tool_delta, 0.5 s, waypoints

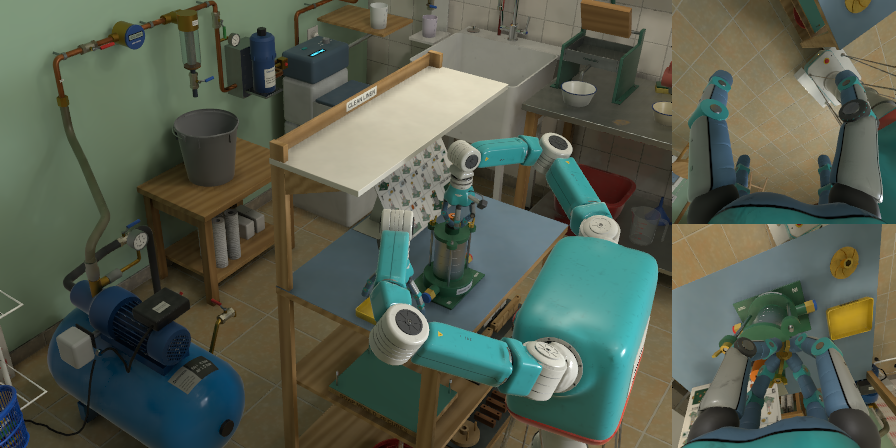R 339 1225 1876, -1 100 0, -99 -1 17, 11, tips 0 -12 123, 13 0 122, 0 12 122, -12 0 122. L 134 1174 1462, 0 100 0, 47 0 88, 126, tips 0 73 123, 73 0 123, 0 -73 123, -73 0 123. Base. Camera 1486, 0 55 84, 100 0 0

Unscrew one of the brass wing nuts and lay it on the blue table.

R406432491501499566489t500511494i486500492m500485491r514500493 L500500500500500500500 B500500500
